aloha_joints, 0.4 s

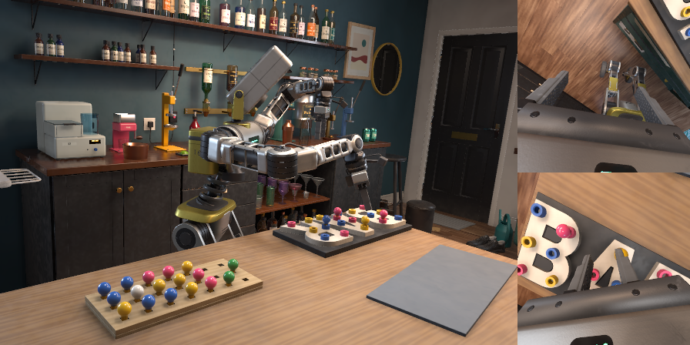R joints 88 29 -80 90 -108 85 51, 551 -102 109, 35 6 -94, 15 -99 -1, 37. L joints -16 126 48 115 -47 97 -132, 314 254 284, 0 0 -100, 0 -100 0, 110. Torso joints 375. Base. Camera 619 -1512 473, -30 93 -20, 95 31 6
[-0.274, 2.193, 0.838, 2.009, -0.817, 1.696, -2.304, 1.00, 1.533, 0.514, -1.399, 1.564, -1.878, 1.490, 0.888, 0.34, 0.375, 0.000, 0.000, 0.000]

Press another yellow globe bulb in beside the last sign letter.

[-0.273, 2.193, 0.838, 2.009, -0.818, 1.696, -2.303, 1.00, 1.512, 0.800, -1.370, 1.860, -1.847, 1.590, 1.108, 0.34, 0.375, 0.000, 0.000, 0.000]
